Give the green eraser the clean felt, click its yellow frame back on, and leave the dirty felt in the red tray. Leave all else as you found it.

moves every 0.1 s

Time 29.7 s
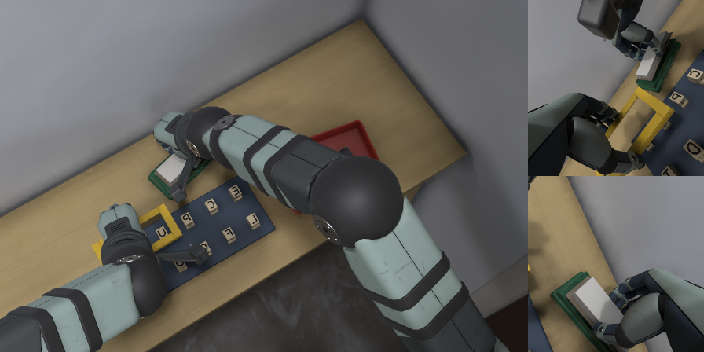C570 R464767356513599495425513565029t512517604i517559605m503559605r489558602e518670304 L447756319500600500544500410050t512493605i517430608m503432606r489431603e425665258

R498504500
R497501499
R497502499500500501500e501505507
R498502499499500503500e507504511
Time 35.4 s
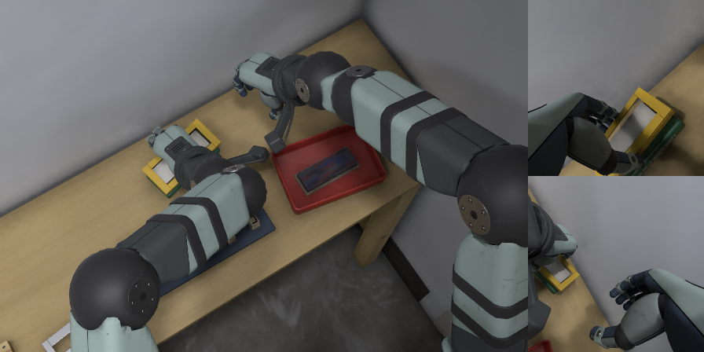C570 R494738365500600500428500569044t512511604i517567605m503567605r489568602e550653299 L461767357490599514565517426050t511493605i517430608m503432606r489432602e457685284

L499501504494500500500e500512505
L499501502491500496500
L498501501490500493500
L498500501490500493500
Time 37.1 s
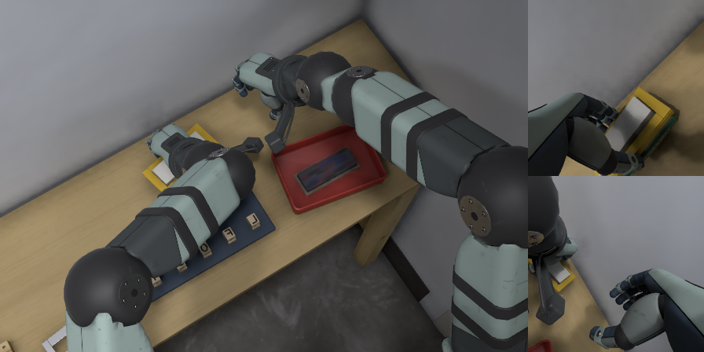C570 R494738365500600500428500569044t512511604i517567605m503567605r489568602e550653299 L461771357497600502566503425050t511493605i517430608m503432606r489432602e454689286

L500515499t503458489r500502500
L500515499t505457488i500515499m501519495r501504500
L500515498
L500514498
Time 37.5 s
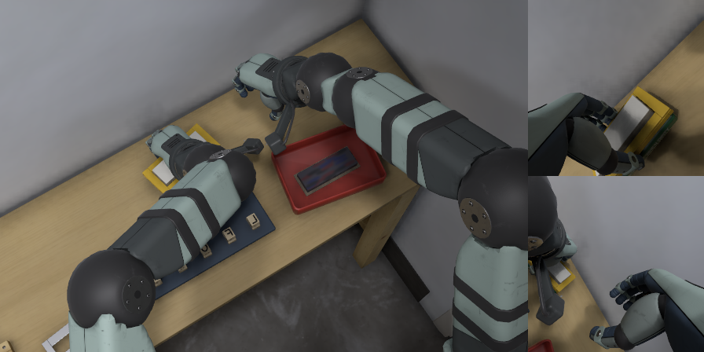C570 R494738365500600500428500569044t512511604i517567605m503567605r489568602e550653300 L461772357496600502566504425050t512493605i517430608m503432605r490432602e455690286

L500512499
L500504498
L500499498
L500499499
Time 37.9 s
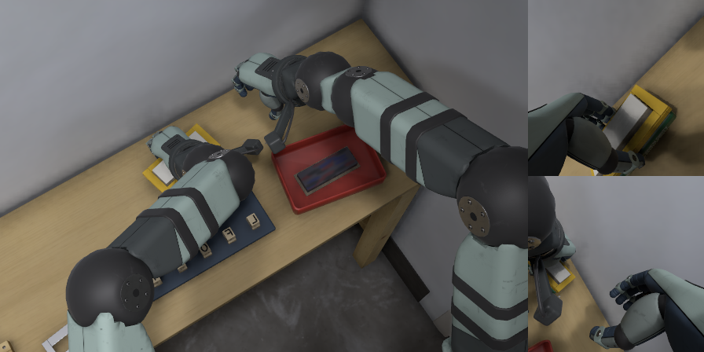C570 R494738365500600500428500569044t512511604i517567605m503567605r489568602e550653300 L460772357497600501566503425049t513492605i517430608m504432606r490431602e454690286

hold
L500499498
L500499498
hold
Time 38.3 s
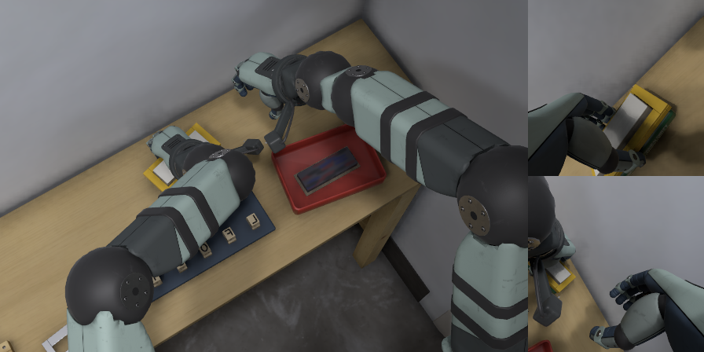C570 R494738365500600500428500569044t512511604i517567605m503567605r489568602e550653299 L461772357497600501566503425049t514492605i517430608m504432606r490432602e454690286

Lt500468494i500512500m500515497r500503500
L500498499t500489499i500504500m500505499r500501500
L500497499t500501500i500500501m501500500r500499500
Lm500499500
Li500499500r500499500
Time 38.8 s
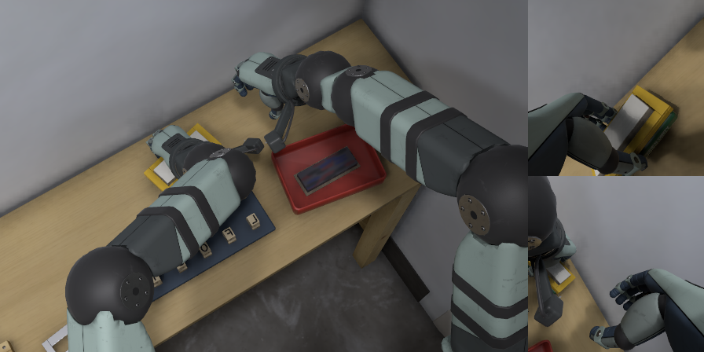C570 R494738365500600500428500569044t512511604i517567605m503567605r489568602e550653299 L461772357497600501566503425055t514496605i517427608m504430606r490431602e455690286

Lt500499500m500499500r500498500
Lt500501500i500498500m500497500r500496500
Lt500504499i500492498m500492499r500491500
L499498498t499508499i500485497m500490499r500490500
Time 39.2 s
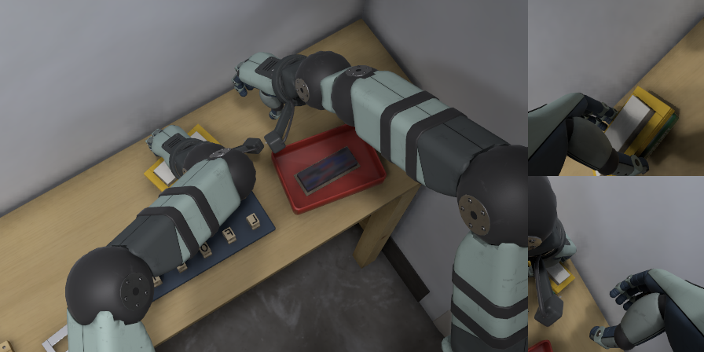C570 R494738365500600500428500569044t512511604i517567605m503567605r489568602e550653299 L461772357497600501566503425062t514499604i517424608m504425606r490424603e455690286

L499496498t499507499i500485496
L499492499t499503500i501490497
L500486499t499499500
L500479496i500496499
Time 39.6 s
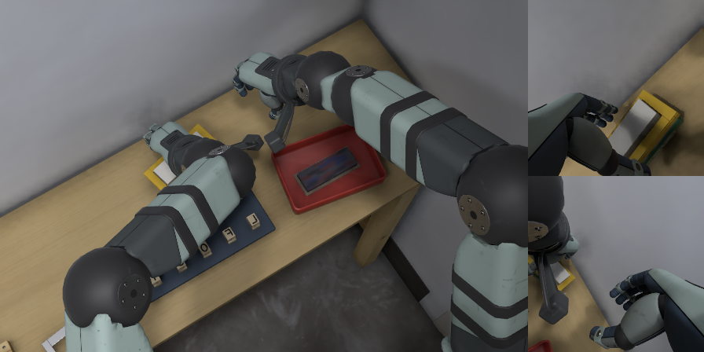C570 R494738365500600500428500569044t512511604i517567605m503567605r489568602e550653299 L461767357497600501566503425074t513503604i518415606m504419605r490419602e454688285

L500474485
L500471472
L500468463
L500467461i500499500e489466477
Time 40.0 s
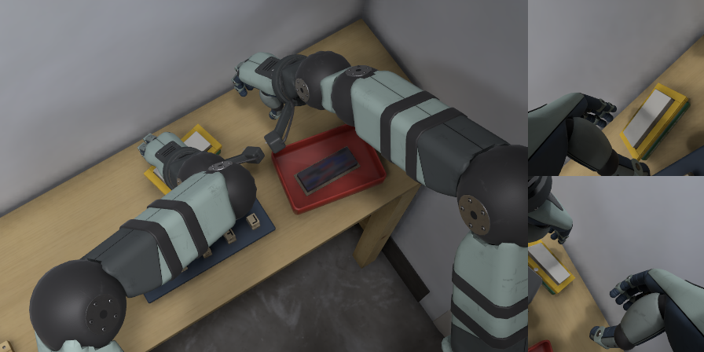C570 R494738365500600500428500569044t512511604i517567605m503567605r489568602e550653299 L461755345497600502566503425074t512503604i517412605m504419605r490419602e450677279

L501471466i500501500e493470478
L501478472
L500488484i500502500
Li500502500
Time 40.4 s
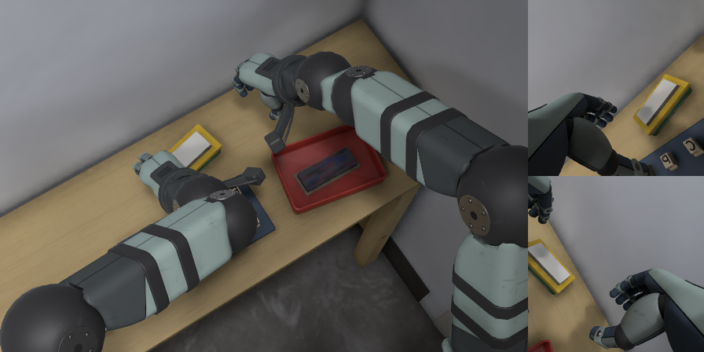C570 R494738365500600500428500569044t512511604i517567605m503567605r489568602e550653300 L461748336497600501566503425073t512503604i517414605m504419605r490419602e447667271

Li500502500
Li500502500
Li500503500
L500499498
